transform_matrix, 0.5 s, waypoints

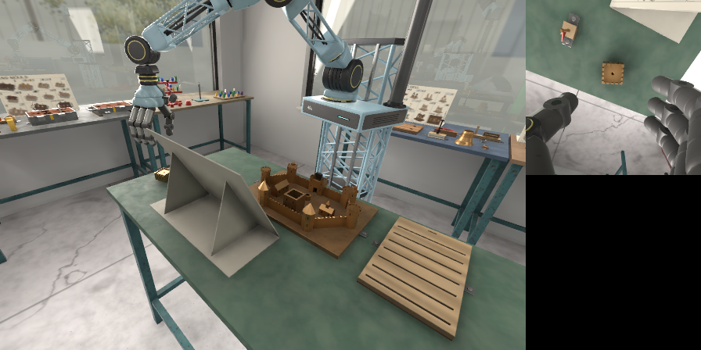R 841 -136 192, 1 2 -100, 79 61 2, 92, tips 0 -59 176, 30 57 179, 0 56 179, -30 56 178. Base. Camera 948 793 483, -46 -75 -47, -86 51 3
matrix: -0.610 0.792 0.010 0.841 0.792 0.610 0.019 -0.136 0.009 0.019 -1.000 0.192; gripper: 0.092; thumb: 0.000 -0.059 0.176; index: 0.030 0.057 0.179; middle: 0.000 0.056 0.179; ring: -0.030 0.056 0.178
base: 0.000 0.000 0.000

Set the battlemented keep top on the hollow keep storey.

matrix: -0.604 0.796 0.019 0.844 0.797 0.604 0.022 -0.138 0.006 0.029 -1.000 0.068; thumb: 0.000 -0.058 0.176; middle: 0.000 0.057 0.179; ring: -0.030 0.057 0.178
